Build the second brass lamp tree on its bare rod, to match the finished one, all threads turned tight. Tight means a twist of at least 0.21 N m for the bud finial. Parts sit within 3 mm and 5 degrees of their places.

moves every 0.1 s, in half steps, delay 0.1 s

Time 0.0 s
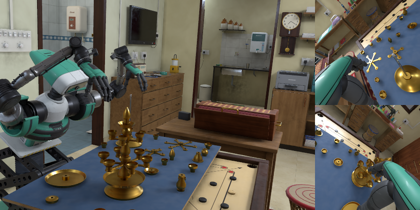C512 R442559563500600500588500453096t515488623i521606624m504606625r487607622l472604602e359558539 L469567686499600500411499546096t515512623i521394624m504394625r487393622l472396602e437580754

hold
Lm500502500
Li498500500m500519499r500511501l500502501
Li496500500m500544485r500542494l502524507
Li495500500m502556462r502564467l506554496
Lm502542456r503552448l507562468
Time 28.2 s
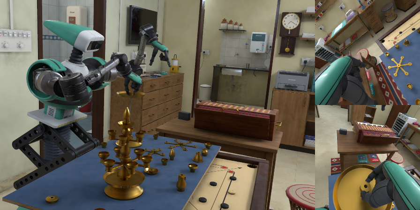C512 R468568658484593533587498549009t514531624i515566625m507545562r490543556l478541551e419549557 L504533707499600500406499535072t515512623i516394624m506457574r490460566l479461560e461548768

hold
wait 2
Rt504524491
hold
hold
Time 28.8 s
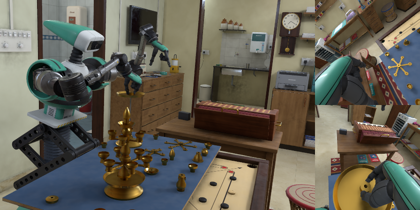C512 R468568658484593533587498549009t514531624i515566625m507545562r490543556l478541551e419549557 L504533707499600500406499535072t515512623i516394624m506457574r490460566l479461560e461548768

R498518500
R498544500
R498568500
R500578500
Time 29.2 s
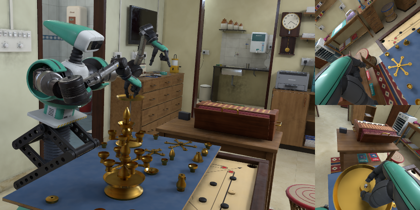C512 R468574658484593533587498549009t515531624i515566625m507545562r490543556l478541551e419552556 L504533707499600500406499535072t515512623i516394624m506457574r490460566l479461560e461548768

R500584500e488538491
R500584500e488536491
R498582500e489536496
R500584500e488540498
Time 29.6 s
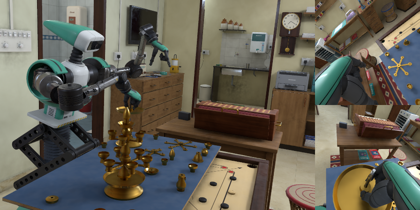C512 R468592658484593533587498549009t515531624i515566625m507545562r490543556l478541551e417559555 L504533707499600500406499535072t515512623i516394624m506457574r490460566l479461560e461548768

R500584500e488540499
R500584498502502500500e488538499
R500578498e490536500
R500570500e491534502
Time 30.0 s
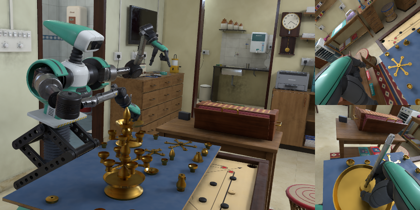C512 R468610658483593534587498548009t515531624i515566625m507545562r490543556l478541551e415568555 L504533707499600500406499535072t515512623i516394624m506457574r490460566l479461560e461547768

R500556500500500498500e493526505
R500542500
R500528500
R500520500
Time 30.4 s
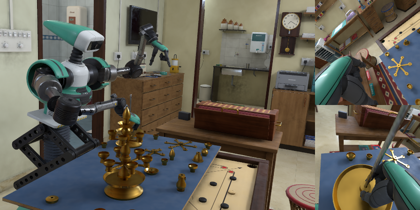C512 R468621658484593534587498549009t515531624i515566625m507545562r490543556l478541551e413573556 L504533707500600500406500535072t515512623i516394624m506457574r490460566l479461560e461548768

R500508500
R500500500
hold
hold
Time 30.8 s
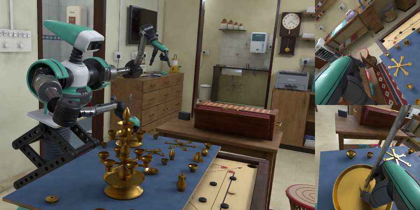C512 R468624658484593534587498548009t515531624i515566625m507545562r490543556l478541551e413575556 L504533707499600500406499535072t515512623i516394624m506457574r490460566l479461560e461548768

R500498500t502512497i502488497 L510516482t500495501i500505501e500498500
Rt501500500i500499500 L521534459t500489501i500511501e502500498
R500496498t500499500i500501500 L533552442498498502500t500489501i500511501
R501490496t500499500i500502500 L539560431494496501500t500487500i500512500
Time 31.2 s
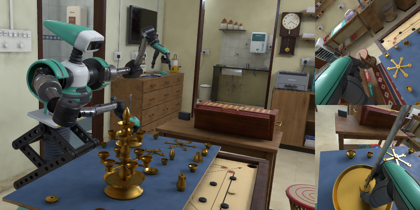C512 R468624658484593534587498548011t515529625i515567625m507545562r490543556l478541551e413575556 L507538702499600500406499535060t515505624i516403625m506457574r490460566l479461560e462547768

R503474484t500499500i500502500 L542568425492494500500t500488500i500513500
R507454469500502500500t500501500i500499500 L543568423492494500500t500487500i500513500
R509434447498508500500t500494500i500505500m500499502r500499501l500499501 L543568423491494502500t500487500i500513500
R509424428498514502500t500488500i500509500m500499506r500499502 L543568423489494502500t500488500i500511500
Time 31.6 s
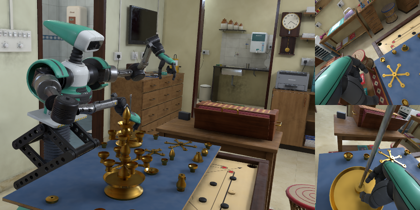C512 R469617654485593534588497547013t515529624i515568625m507545562r490543556l478541551e411572554 L516551686498600495405500532038t515490624i516418625m506457574r490460566l479461560e467551762

R510422416500520502500i500508500r500498506l500499504 L543568423490494500500t500491500i500505500
R509426410500524502500m500500506r500499504l501499504e441454459 L543570423488492499500t500498500i500503500
R508430406500526502500m500500506r500497504l501499506e438456464 L543570423487492501500t500498500
R509432402500526502500r500499505e435460470 L543570423487492501500i500504500
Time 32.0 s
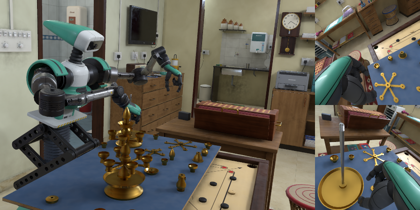C512 R471602637489593535594498534028t515517624i515577625m507544569r490541561l478540555e402564546 L524566671497599488404500527025t515481624i516426625m506457574r490460566l479461560e473557754

R507436401500528502500m500500504l501500504 L543568423487492501500t501490498i501511498m500500498r500500498l500500498
R505436399500528500500l500500502 L543570423487490501500t500498500i500502500m500499500r500500499l500500499
R505440399500530502500r500500502 L542572425487490501500t500501500i499497500m500500501r500500501
R505440397498530502500r500500501 L542572425489492502500r500500501l500500501e516526446
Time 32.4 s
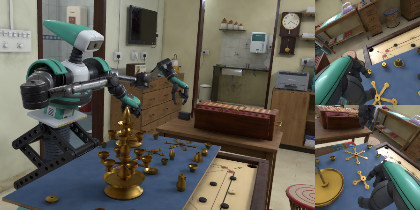C512 R473589617496593537599498515028t515517624i515577625m507544574r490540565l479539559e388557541 L533580655496598480402500522017t516476624i516432625m506456573r490460565l479461559e477564744

R501442398498530502500 L542570425490492500500
R493442396500530500500 L542570425488492499500
R485446395500530502500 L540570425488492499500
R479448395500530502500 L540572425489492502500
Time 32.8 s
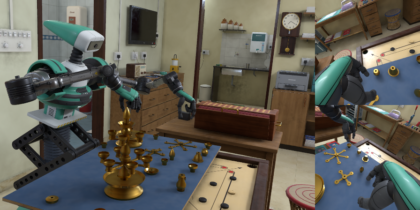C512 R473577595504593537600499493029t515517624i515577625m507544574r490540566l478539559e376553539 L542594639495596472401500517022t515479624i515427625m506457574r490460566l479461560e480569732

R471452398498528502500 L540574425490492500500
R462456398498526500500 L540574427492492500500
R447464403500522500500 L534568436492494498500
R437470409500520502500 L528558445494496499500
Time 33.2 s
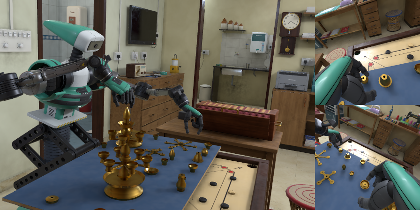C512 R466568574511593535596499474029t515517624i515577625m507544574r490540566l478539559e362550539 L549609624495594467401499512022t515479624i515427625m506457574r490460566l479461560e480575716

R430482424500516502500 L521548459
R437488442500510500500 L514536470
R460496467 L507522485498498500500
R484498488
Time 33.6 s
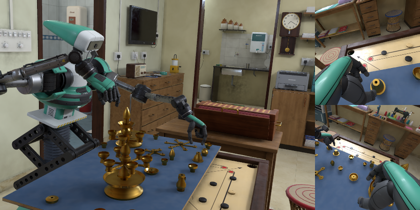C512 R453564560514593534593499464029t515517624i515577625m507544574r490540566l478539559e345549543 L553619616496594465401500511022t515479624i515427625m506457574r490460566l479461560e479577704

hold
hold
hold
R500498500
hold
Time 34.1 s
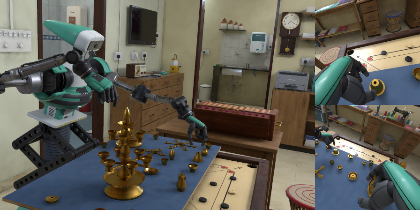C512 R452564559513593534593500464029t515517624i515577625m507544574r490540566l478539559e343549544 L553619616496593464401500511022t515479624i515427625m506457574r490460566l479461560e479577704

L502498502
hold
hold
hold
L502516490500498500500t500497500i500502500
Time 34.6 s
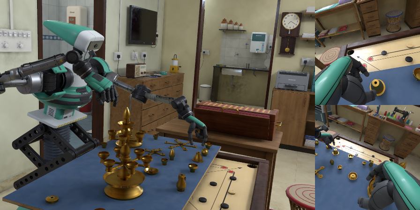C512 R453564559513593534593500464029t515517624i515577625m507544574r490540566l478539559e343549544 L554619616496593464401500510022t515479624i515427625m506457574r490460566l479461560e479577704

L506534481t500496500i500504500
L506542481500498500500
L503534486500496498500i500501500
L500526492t500491499i501508499m500500498r500500498l500500499e497500485
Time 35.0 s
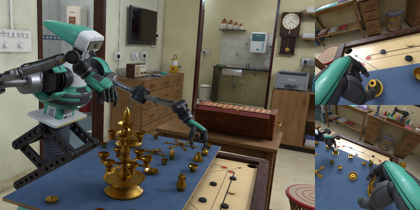C512 R453564559513593534593500464029t515517624i515577625m507544574r490540566l478539559e343549544 L555624613496593464400499509018t515476624i515430625m506457574r490460566l479461560e477578699

L499518494t500497500i500503500m500499500r499500500l501500500
L501510496t499497500i499503500r500500501
Lt499498501i499502501m500500501r500500501l500500501
hold
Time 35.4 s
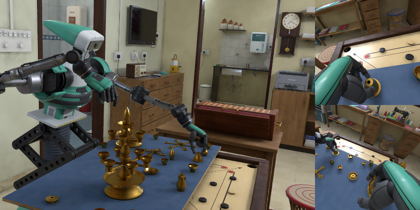C512 R452564559513593534593500464029t515517624i515577625m507544574r490540566l478539559e343548544 L555629612497593464400500508011t515471624i516433625m506456574r490460566l479461559e477578697

Lt500497500i500504500
L500500502t500495500i500501500
Lt500495500
Lt500498499i500504499
Lt501491497i502513497m500500498r500500498l501500498
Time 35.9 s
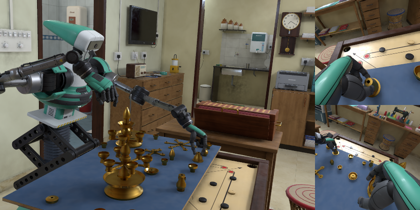C512 R452564559513593534593500464029t515517624i515577625m507544574r490540566l478539559e343548544 L555629612497593464400500508007t515467625i515434626m506457574r490460566l478461560e476578697

Lt502484494i503521493m500500497r500500497l501500497
Lt502480492i504523491m500500497
Lm500500497r500500497l501500497
L500496500t502479493i504522492m500500497r500500497
L498494500m500500497l501500498
L498486502m500500497r500500497l500500498
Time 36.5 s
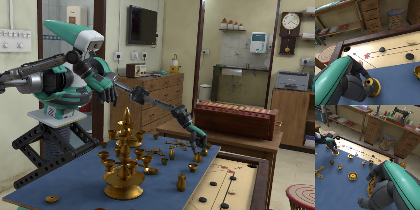C512 R453564559513593534593500464029t515517624i515577625m507544574r490540566l478539559e343548544 L555629612497593464400500508005t515467624i516437625m506456569r490460562l479461556e476578697

L495476505
L490464508500502500500t503479492m500500497r500499497l500500498
L481454512500506500500
L471444520500512500500t504479492m500500497r500499498l500499498
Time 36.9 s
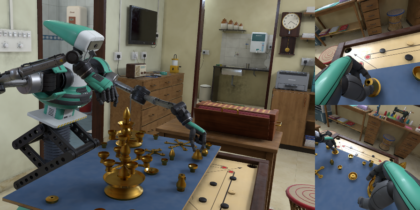C512 R453564559513593534593500464029t515517624i515577625m507544574r490540566l478539559e343548544 L553625613497593465400500509005t514467624i516437626m506456566r490460559l479461553e477578699

L461432529500518500500
L451426537500526500500
L442422541500532502500m500499499r499499499l500499499e509484582
L435424546500536502500
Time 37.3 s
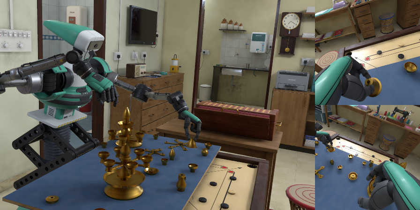C512 R453564559513593534593500464029t515517624i515577625m507544574r490540566l478539559e343548544 L545612619493593465403501522005t515467624i516437626m506456564r490459557l479460552e479577711

L433422547500540502500
L430426549500542502500r500498499l500499499
L433430547500542502500
L433436547500542500500
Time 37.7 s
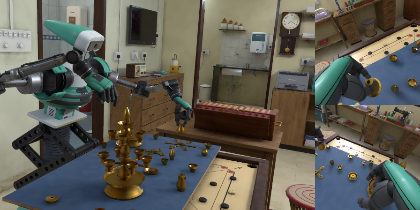C512 R453564559513593534593500464029t515517624i515577625m507544574r490540566l478539559e344549544 L531597628483593468412500547005t515467624i516437626m506455563r490457556l478459551e480574727

L435438546500544500500
L435440546500544502500
L435440546500542502500e492478539
L431440545500542502500e492478537
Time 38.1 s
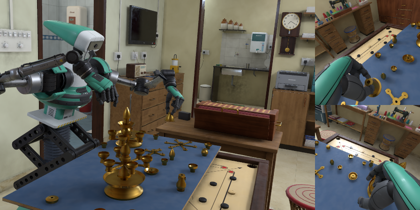C512 R453564559513593534593500464029t515517624i515577625m507544574r490540566l478539559e344549544 L518586637475593474429501571005t515467624i516437626m506455563r490457556l478458550e478571738

L429438546500542502500
L428438548502542502500
L427436548500542502500
L423438547500542502500
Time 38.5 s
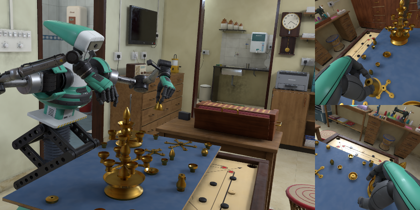C512 R453564559513593534593500464029t515517624i515577625m507544574r490540566l478539559e344549544 L503574647469594483452500588005t515467624i516437626m506455563r490457556l478458550e476568745

L418440548500540502500
L421444545500534500500
L424452539500528500500
L434462531502522502500e492484519
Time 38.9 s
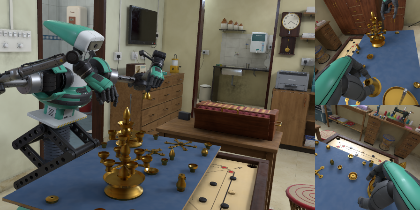C512 R453564559513593534593500464029t515517624i515577625m507544574r490540566l478539559e344549544 L487563656466594491475501597005t515467624i516437626m506455563r490457556l478458550e474565750

Re503504497 L446474523502514502500
L462482514500508502500
L476492509500504502500
L489494504
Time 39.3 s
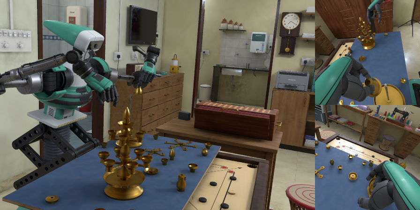C512 R453564559513593534593499464029t515517624i515577625m507544574r490540566l478539559e344549544 L477559661465594494484500599005t515467624i516437626m506455563r490457556l478458550e472563753

hold
hold
L496498499
L490498500
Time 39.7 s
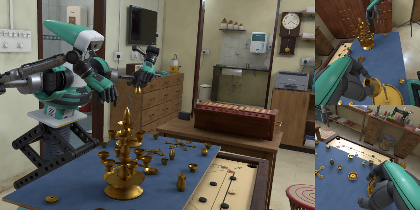C512 R453564559513593534593500464029t515517624i515577625m507544574r490540566l478539559e344549544 L476559661465593494484500599005t515467624i516437626m506455563r490457556l478458550e472563754

L484496501
L478496499
L474498499
L471500500
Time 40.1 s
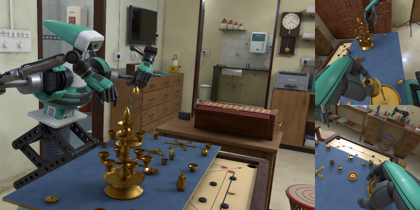C512 R453564559513593534593500464029t515517624i515577625m507544574r490540566l478539559e344549544 L473559661465593494484500599005t515467624i516437626m506455563r490457556l478458550e472563754

L475500501
L480500500
L488500499t504479492i503521492
L494498499
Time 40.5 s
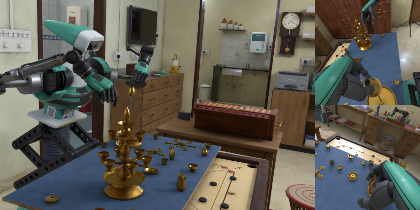C512 R453564559513593534593500464029t515517624i515577625m507544574r490540566l478539559e344549544 L468559661465593494484500599005t515467624i516437626m506455563r490457556l478458550e471563755

L498498500
hold
hold
hold
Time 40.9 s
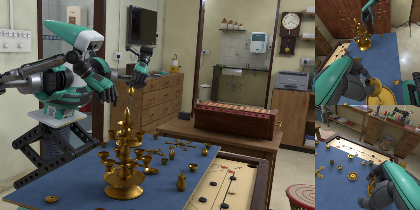C512 R453564559513593534593500464029t515517624i515577625m507544574r490540566l478539559e344549544 L468559661465593494484500599005t517467624i517437626m506455563r490457556l478458550e471563756

hold
L502498500
L504500501
L502504500
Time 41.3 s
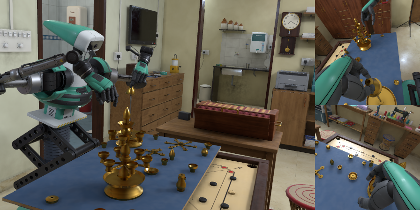C512 R453564559513593534593500464029t515517624i515577625m507544574r490540566l478539559e344549544 L468559661465593494484500599005t517467624i517437626m506455563r490457556l478458550e471563756

L500508500
L500508500
L500506502
L500504502
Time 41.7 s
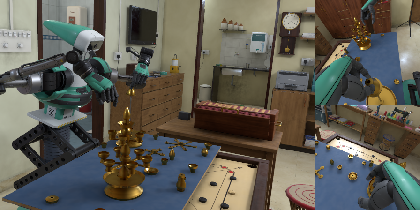C512 R453564559513593534593500464029t515517624i515577625m507544574r490540566l478539559e344549544 L468561661465593494484500599005t517467624i517437626m506455563r490457556l478458550e470563756

hold
hold
L498496500
hold
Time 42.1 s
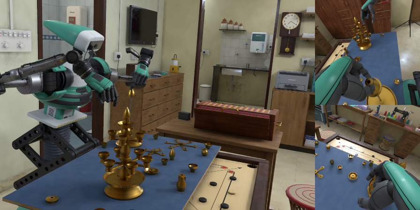C512 R453564559513593534593500464029t515517624i515577625m507544574r490540566l478539559e344549544 L468562661465593494484500599005t517467624i517437626m506455563r490457556l478458550e470564757

L500508500
L500530500
L500554500
L500568500
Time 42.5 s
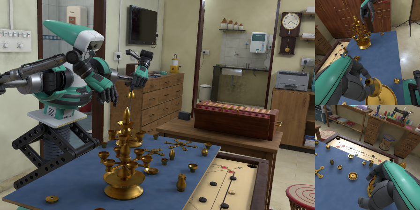C512 R453564559513593534593500464029t515517624i515577625m507544574r490540566l478539559e344549544 L468566661465593494484500599005t517467624i517437626m506455563r490457556l478458550e469565757

L500576502
L502580500
L502582500e474510525
L502580500
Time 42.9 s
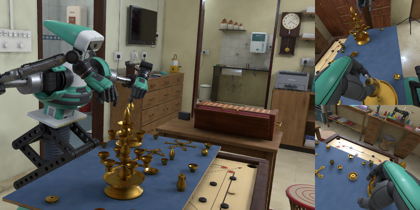C512 R452564559513593534593500464029t515517624i515577625m507544574r490540566l478539559e344549544 L468582661464593494484500599006t518467624i517437626m506455563r490457556l478458550e464569762

L502580500
L502580500
L502576500t500479492
L502570500
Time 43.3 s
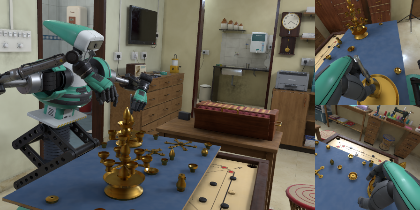C512 R452564559513593534593500464029t515517624i515577625m507544574r490540566l478539559e344549544 L468599661464593494484500599006t518467624i517437626m506455563r490457556l478458550e460571766

L502558500
L502544500
L502530500
L502522500
